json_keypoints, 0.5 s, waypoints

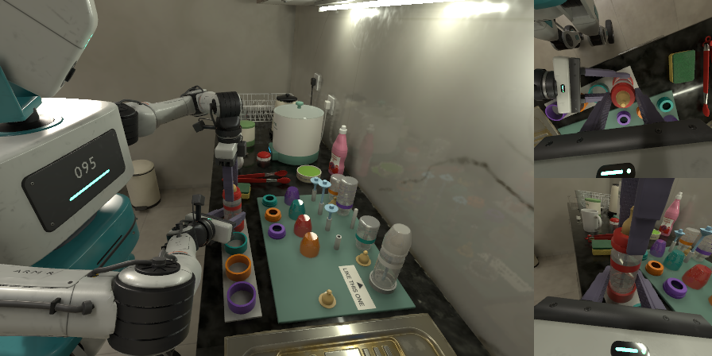R 323 294 57, 22 90 -37, 97 -24 0, 54. L 322 293 144, 0 0 -100, -3 100 0, 54. Base. Camera 498 -359 589, -9 86 -51, 99 12 3
{"right": {"points": [296.3, 185.6, 101.5, 287.2, 302.7, 57.1, 358.6, 285.1, 56.9]}, "left": {"points": [322.0, 293.4, 263.6, 321.1, 329.8, 143.4, 323.5, 256.0, 143.7]}, "base": [0.0, 0.0, 0.000]}

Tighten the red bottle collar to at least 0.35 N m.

{"right": {"points": [298.3, 184.6, 100.8, 291.6, 300.4, 56.3, 353.9, 286.2, 55.7]}, "left": {"points": [321.4, 293.6, 272.6, 320.7, 335.2, 152.4, 322.4, 251.3, 152.7]}, "base": [-0.2, 0.0, 0.000]}
